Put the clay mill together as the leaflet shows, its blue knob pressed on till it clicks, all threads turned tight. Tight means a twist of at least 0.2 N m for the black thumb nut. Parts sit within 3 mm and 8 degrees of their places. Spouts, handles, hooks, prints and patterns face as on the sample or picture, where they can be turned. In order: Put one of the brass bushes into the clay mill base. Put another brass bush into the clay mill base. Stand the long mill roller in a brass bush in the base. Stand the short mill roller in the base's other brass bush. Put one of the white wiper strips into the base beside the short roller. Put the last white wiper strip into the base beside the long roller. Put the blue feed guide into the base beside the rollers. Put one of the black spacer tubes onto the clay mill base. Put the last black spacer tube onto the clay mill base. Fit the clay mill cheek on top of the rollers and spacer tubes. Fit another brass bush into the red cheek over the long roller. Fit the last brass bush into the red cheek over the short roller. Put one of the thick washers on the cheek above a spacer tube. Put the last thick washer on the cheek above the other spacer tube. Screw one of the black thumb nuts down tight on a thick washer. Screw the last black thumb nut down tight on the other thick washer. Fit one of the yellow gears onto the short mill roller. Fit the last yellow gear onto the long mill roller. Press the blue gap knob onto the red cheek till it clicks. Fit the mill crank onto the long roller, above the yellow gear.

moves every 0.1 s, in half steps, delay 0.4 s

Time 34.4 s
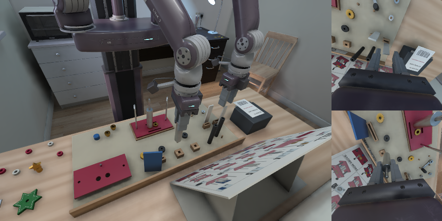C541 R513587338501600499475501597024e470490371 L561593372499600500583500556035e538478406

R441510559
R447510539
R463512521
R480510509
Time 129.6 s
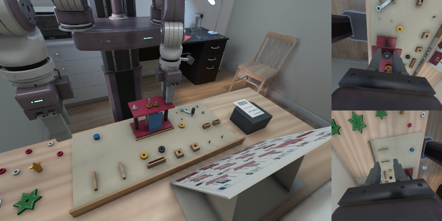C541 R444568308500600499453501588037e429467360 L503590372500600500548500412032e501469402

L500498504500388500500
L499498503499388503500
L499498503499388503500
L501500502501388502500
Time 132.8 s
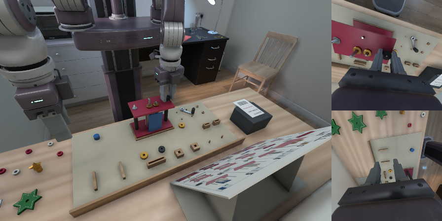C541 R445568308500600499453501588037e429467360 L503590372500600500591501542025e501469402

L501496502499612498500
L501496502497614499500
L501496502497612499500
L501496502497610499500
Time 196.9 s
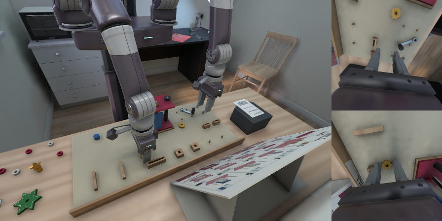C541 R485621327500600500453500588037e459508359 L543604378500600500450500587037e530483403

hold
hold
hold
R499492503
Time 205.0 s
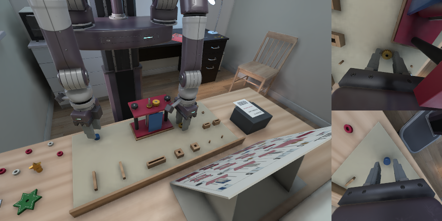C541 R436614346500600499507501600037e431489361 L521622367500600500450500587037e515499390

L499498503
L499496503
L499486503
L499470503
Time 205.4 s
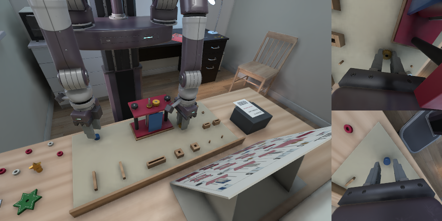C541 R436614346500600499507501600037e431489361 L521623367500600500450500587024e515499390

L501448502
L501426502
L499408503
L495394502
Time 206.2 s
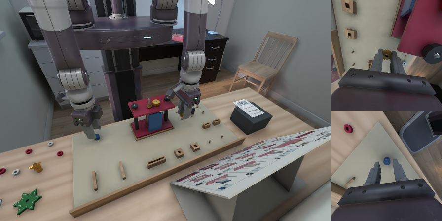C541 R436614346500600499507501600037e431489361 L520604367500600499450500587024e514485394

L412438484
L402456482501498502500
L405472483
L419484485
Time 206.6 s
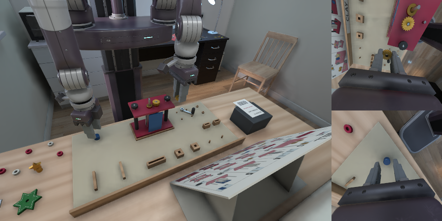C541 R436614346500600499507501600037e431489361 L512583366500600500450500586024e508467402

L443498490
L467508495
L487508499
hold
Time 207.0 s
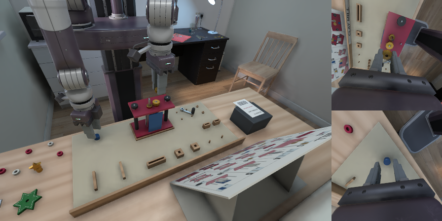C541 R436614346500600499507501600037e431489361 L493575362500600500449500586024e496462405

L499500503
hold
L499498503
hold
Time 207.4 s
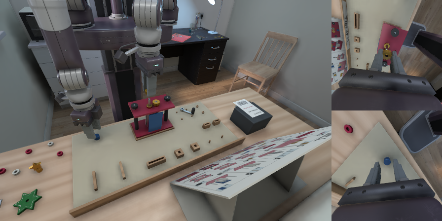C541 R436614345500600499507501600037e431489361 L486576361500600500449500586024e491463404

hold
L502498504
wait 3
R501502502500500500495 L501506502
R502510504 L501516502500502500500
R503520503500502500500 L501524502500504500500
R503524501 L501526502
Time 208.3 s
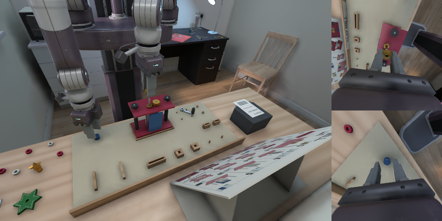C541 R436614346500600499507501600037e431489361 L486576361500600500449500586024e491463404

R501520502 L501520502
R499514503 L501512502
L500510504
L500512504
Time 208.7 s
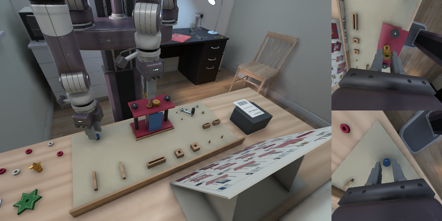C541 R437617346500600500508500600032e432491360 L486580361500600501450499587024e491465402

R501498502 L502520504500498500500
L502528504500496500500
L501528502
L501522502
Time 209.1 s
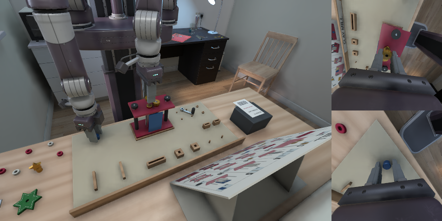C541 R436620346500600500508500600032e432494359 L486583361500600500451500587024e491468400

L500518504
L500516504
hold
hold
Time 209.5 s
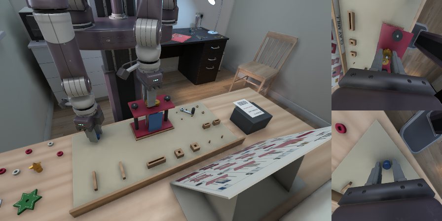C541 R437620346500600500508500600032e432495359 L486588361500600501449499586024e491471398

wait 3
R503498503
hold
R501498502
hold
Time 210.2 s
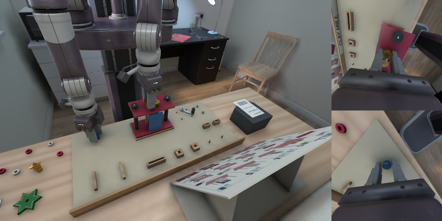C541 R437620346500600499508501600032e432495359 L486590361500600500449500586024e491473397

hold
L501504502500500500513
hold
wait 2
L500492504
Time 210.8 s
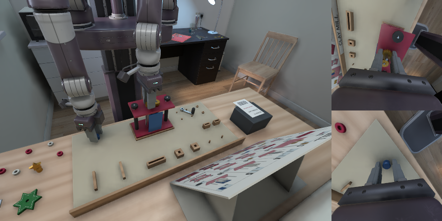C541 R437620346500600499508501600032e432495359 L486590361500600500449500586024e491473397

L500480504
L503460501500508500500
L505440498501520502500
L508438494503536503500
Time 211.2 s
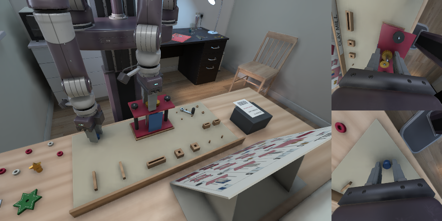C541 R437620345500600500508500600032e432494359 L486591360500600500449499586037e491473397

L511454491506552504500
L514476487507564506500
L515494485507568506500
L513508485505566507500
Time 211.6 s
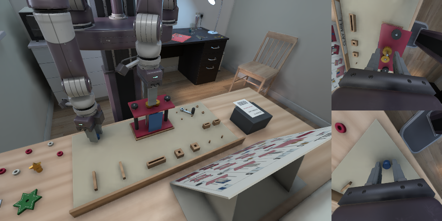C541 R437620346500600500508500600032e432494359 L487583360499600500455499589037e491468400

L513514485506566508500
L513518485504568509500
L513520485503568512500
L516524486503568512500
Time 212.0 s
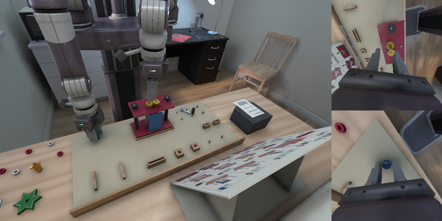C541 R437620346500600500508500600032e432494359 L489577357497600506498494600037e494467400

L516528486503566512500
L513532485501564513500
L511536486501562513500
L509536490500550511500
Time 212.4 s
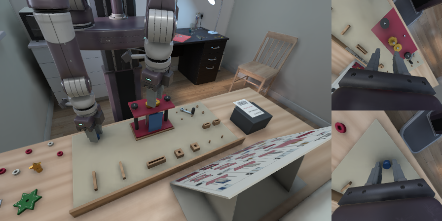C541 R437620346500600499508501600032e432494359 L492581353494599512547492588037e496473395

L507530495499530507500
L504520500499514503500
L501508502
hold
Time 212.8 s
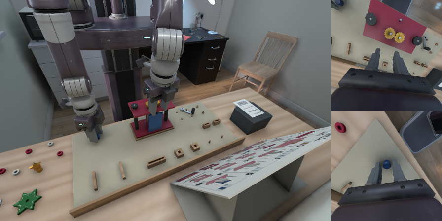C541 R437620346500600499508501600032e432494359 L495588350492598518583497556037e499483389

hold
hold
L500506504501500502489
L499518507
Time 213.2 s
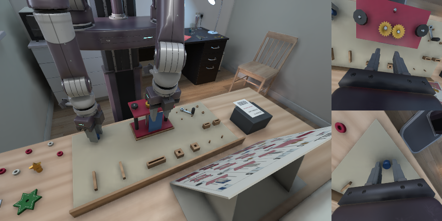C541 R437620346500600499508501600032e432494359 L496593349491598519590499543037e500487387

L499534512503500501500
L496546515505500502500
L495542513505500502500
L496534511503500503500
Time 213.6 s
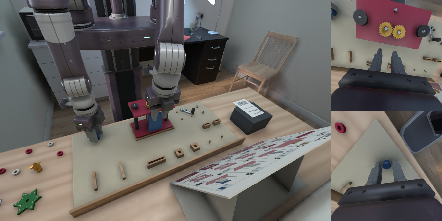C541 R437620346500600500508500600032e432494359 L495594349491598520590500543026e500488387

L496518511
L496508511
L497500508
L498498510
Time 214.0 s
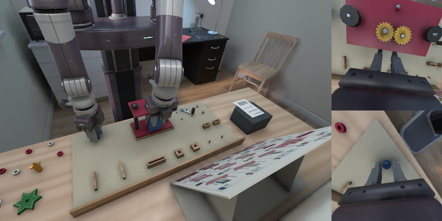C541 R437620346500600500508500600032e432494359 L495603351490597523590499543026e500495385

L497498508
L499498507
hold
hold
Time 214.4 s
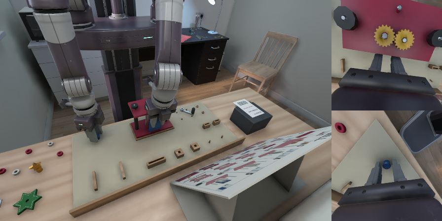C541 R437620346500600499508501600032e432494359 L494605353489597523590500543026e499497385

L503494497
L507488490
L508472488495500498500
L507458486491500495500
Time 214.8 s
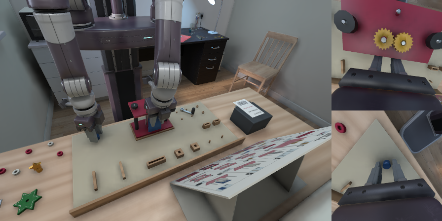C541 R437620346500600500508500600032e432494359 L493605354489597523590500543026e499496385

L507446486489500494500
L508446488489500494500
L507458490491500495500
L505474496495500498500
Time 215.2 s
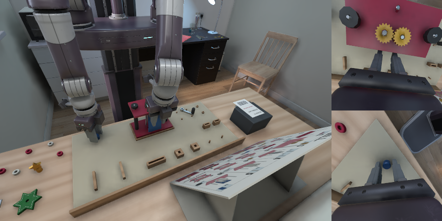C541 R437620346500600500508500600032e432494359 L495601351490597521590500543026e500494386

L504488498497500499500
hold
L501498502
hold
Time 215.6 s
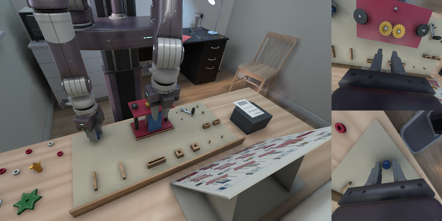C541 R437620346500600500508500600032e432494359 L496591348494599514590500544026e499485389

hold
R501498502500500500468 L499498503500500500494
hold
hold
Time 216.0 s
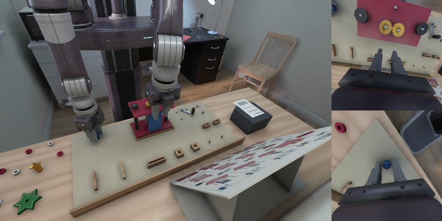C541 R437620346500600500508500600032e432494359 L496591348494599513590500544026e499484389

hold
R501496502 L502496504
R501486502 L502486505
R502472504 L505476511497496499500
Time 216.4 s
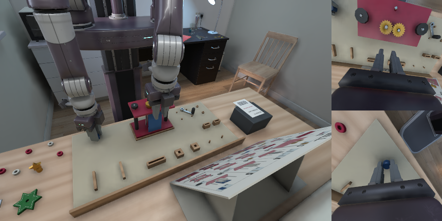C541 R437620346500600500508500600021e432494359 L496591348494599513590500544020e499484389

R502450505 L516470530497490497500
R507430506500502500500 L526466550498482496500
R520412511500508500500 L536474567498474495500
R535404520500516500500 L543484577496468495500
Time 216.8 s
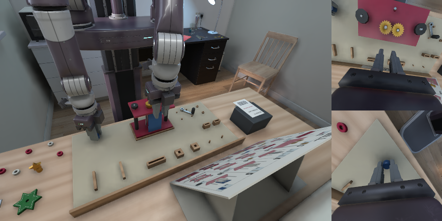C541 R437618345500600500508500600021e432493359 L496589348494599513590500544020e499483390

R551410528503522501500 L546496585496466495500
R565422535503528501500 L547504587495466493500
R577438541502534499500 L546512585495466493500
R585450544502538499500 L546518585496468495500
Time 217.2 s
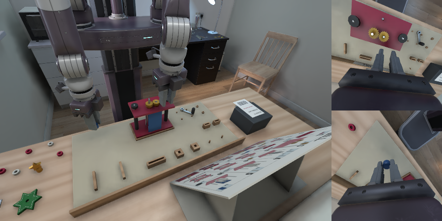C541 R440602347500600499512501599021e432481364 L502583359495599509582498557020e502473396

R590456546502540499500 L544530579496470495500
R593460547501542497500 L538544573496470495500
R593466549501544497500 L531560561498476496500
R592470549502542499500 L523568547498482496500
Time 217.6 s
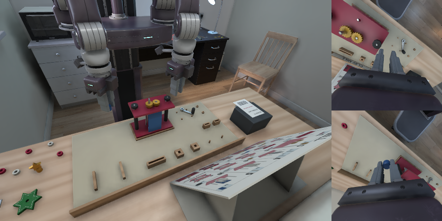C541 R454587354500600499534501594021e438467376 L513585377497600504565499576020e507465405

R583484544502538499500 L516570530497488497500
R569500537501532497500 L508564518497494499500
R543514523501520497500 L503548507
R518522512 L499532503
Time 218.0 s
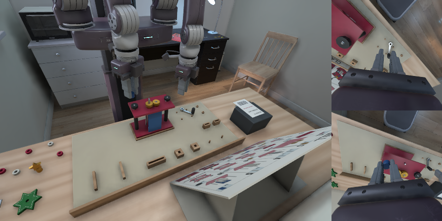C541 R474579364500600499561501579021e447462386 L520595391499600501549499587020e515469407

R504516505499504498500 L496516502
hold
R497498503500500500500
R499498503 L499498503500498500500
